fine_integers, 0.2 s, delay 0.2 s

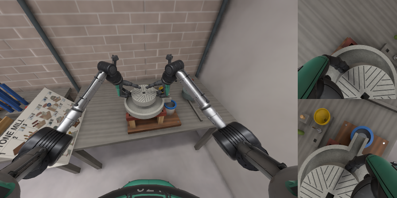R 570 -27 286, 21 76 -62, 22 -65 -73, 83, tips 15 -3 124, 24 93 126, 7 97 125, -10 40 66, -21 39 59. L 570 89 284, 19 -78 -59, -23 -62 75, 85, tips 15 3 124, 24 -96 125, 7 -98 125, -10 -40 66, -22 -39 60. Base. Head 0 42. Camera 105 0 676, 71 0 -70, 0 -100 0
57017,-2741,28631,-22535,-1450,-3609,8278,1537,-269,12414,2439,9349,12563,732,9668,12505,-970,4047,6618,-2102,3917,5948,56983,8879,28398,22232,-1539,3393,8502,1499,300,12401,2364,-9605,12549,661,-9801,12542,-969,-3998,6586,-2158,-3894,5962,0,0,0,-8,7342

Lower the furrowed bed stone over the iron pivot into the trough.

56669,-902,28272,-21949,-1760,-3611,6849,1523,-231,12378,2444,7558,12662,513,6673,12164,-973,4046,6551,-2074,3920,5962,56688,7122,28127,21644,-1867,3401,6954,1491,341,12446,2240,-7385,12648,664,-6700,12140,-1055,-4001,6599,-2144,-3901,5962,-2,11,1,20,7342
